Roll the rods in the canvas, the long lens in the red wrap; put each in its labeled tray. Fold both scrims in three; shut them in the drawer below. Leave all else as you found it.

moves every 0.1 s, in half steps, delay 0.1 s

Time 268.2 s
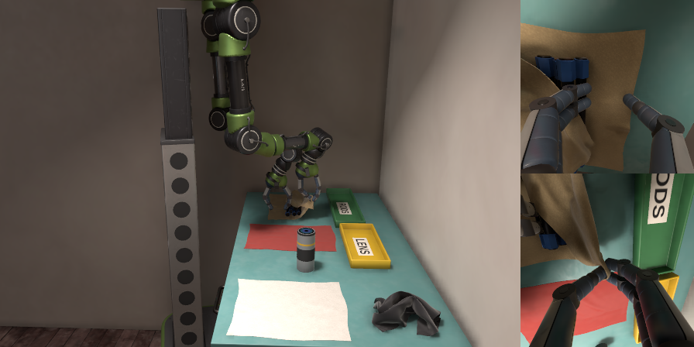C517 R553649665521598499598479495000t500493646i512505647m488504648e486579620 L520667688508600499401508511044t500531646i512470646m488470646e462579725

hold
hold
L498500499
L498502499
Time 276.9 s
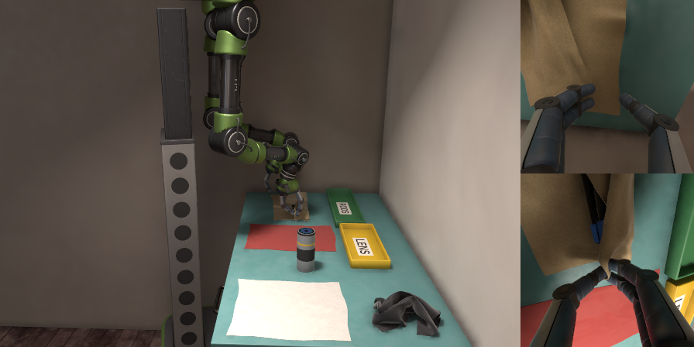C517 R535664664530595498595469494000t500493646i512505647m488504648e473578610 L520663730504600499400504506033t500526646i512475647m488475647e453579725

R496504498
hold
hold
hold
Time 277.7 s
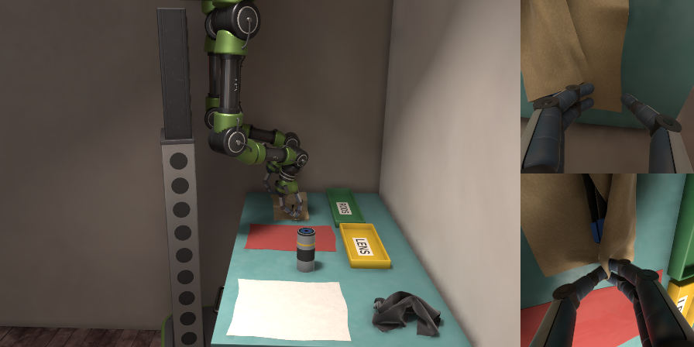C517 R535665664530595498595469494000t500493646i512505647m488504648e473578610 L520663731504600500400504506048t500533646i512468647m488469647e454579725

R497492501 L514492493499500497500t500526500i500473500m500473500
R497490501 L518490492500500496500t500521500i500479500m500479500
R497490501 L523490492500500496500t500513499m500487499
R497490501499500502500 L523490492500500496500
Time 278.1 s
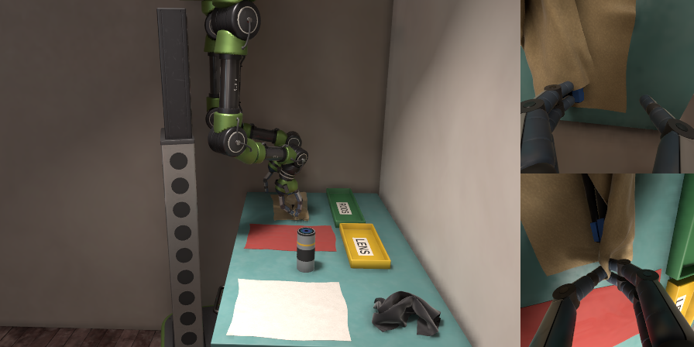C517 R535664664530595498595469494000t500493646i512505647m488504648e473578610 L523662729505600500400505506101t500560646i512441647m488442647e456579725

R497490501 L523490492500500496500
R497490501 L523492492500500496500
R497490501 L525492491500500496500
R497490501 L525494491
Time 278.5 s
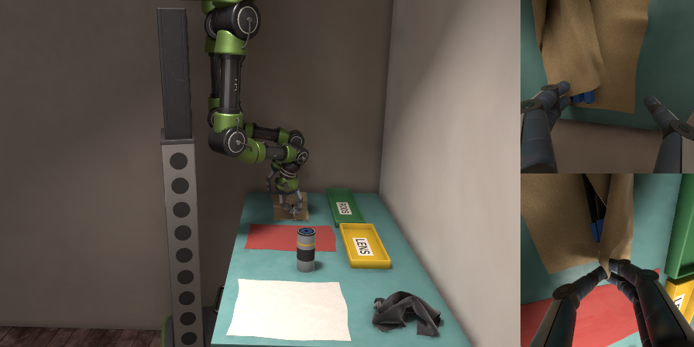C517 R535662664530596498595470494000t500493646i512505647m488504648e473578610 L528661728508600500400508506105t500562645i512440647m488440647e458579726

R497490501 L525494491
R497490501501498503500 L525496491501500498500
R496490498 L527498492500500496500
R498490499 L529498493
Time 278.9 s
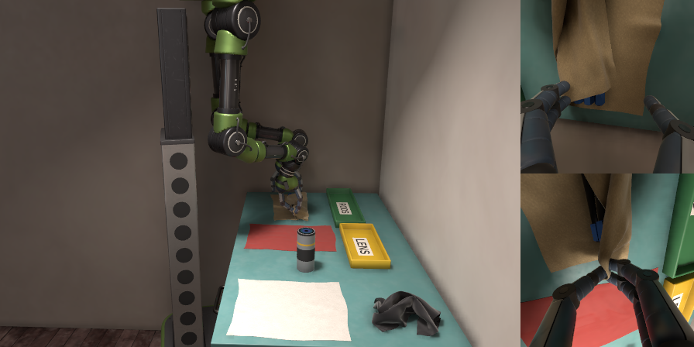C517 R535661665529596498596471495000t500493646i512505647m488504648e473578610 L532660727509600500401509506105t500562645i512440647m488440647e462579726

R497490501 L532498492500500496500
R497490501 L534498492
R497490501499500502500 L532500492
R497490501 L531500493499500497500
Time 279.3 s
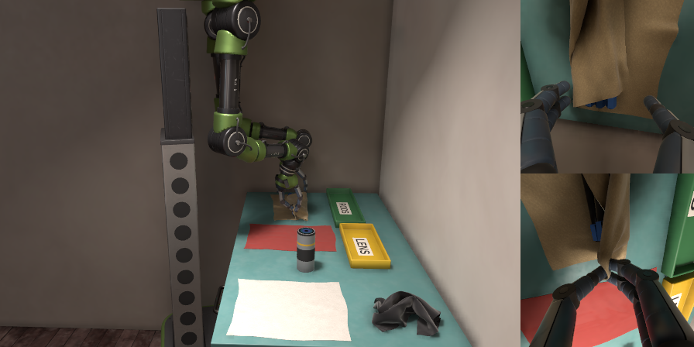C517 R535659665528596498596472495000t500493646i512505647m488504648e473578610 L538660726511599500401511506105t500562645i512440647m488440647e467579725

R497490501 L529502493500500496500
R497490501 L525502493
R496490500 L519502495500500496500
R496490500 L512502496
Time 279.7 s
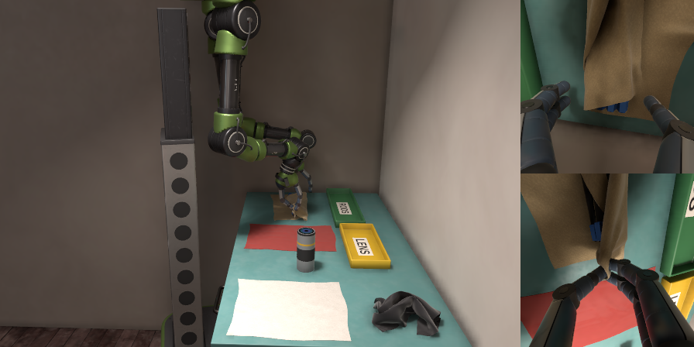C517 R535658665528596498596472495000t500493646i512505647m488504648e473578610 L543661724513599499401513506105t500562645i512440647m488440647e470579725

R497490501501500503500 L507504499
R497488501 L503510499501500498500
R497488501 L501518498
R497490501 L500522500
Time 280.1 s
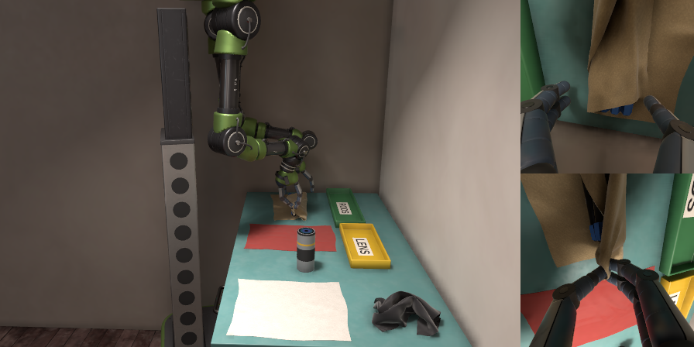C517 R534656665526596499596474495000t500493646i512505647m488504648e473578610 L544662724514599500401514506105t500562645i512440647m488440647e471578725

L500520500
R498496499 L498514499
hold
hold
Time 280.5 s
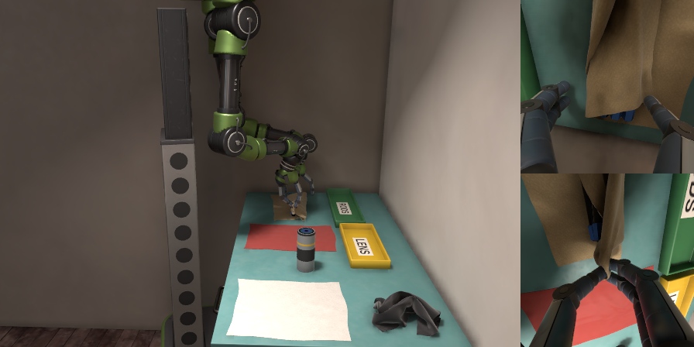C517 R534655665526596499596474495000t500493646i512505647m488504648e473578610 L544665724514599500401514506105t500562645i512440647m488440647e473578725

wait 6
L498502499
L497504501
L499506502
L499506502
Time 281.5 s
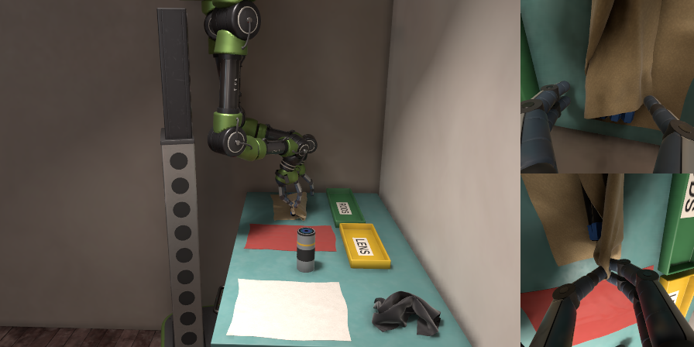C517 R534655665526596499596474495000t500493646i512505647m488504648e473578610 L544666724514599500401514506105t500562645i512440647m488440647e473578725

L500506500
L498506499
L498506499
L498506499
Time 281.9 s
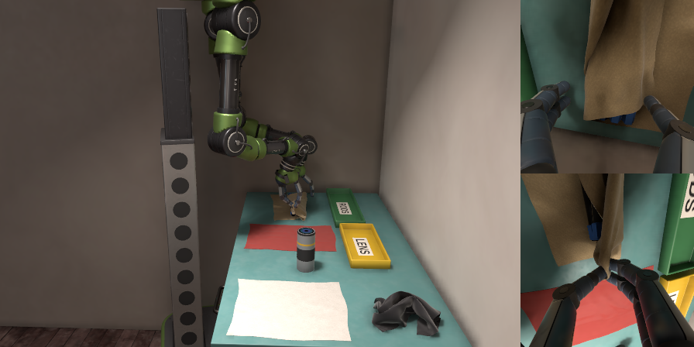C517 R534655665526596499596474495000t500493646i512505647m488504648e473578610 L544667724514599500401514506105t500562645i512440647m488440647e473578725

hold
L498498499
hold
hold
Lt500500501
